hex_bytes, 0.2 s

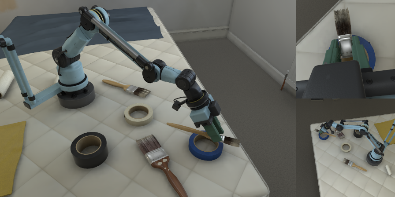R 206 541 520, 50 84 -21, -39 0 -92, 25. Camera 614, -2 60 80, 100 3 0

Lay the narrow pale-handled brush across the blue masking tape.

7BA81288B800800800FEA
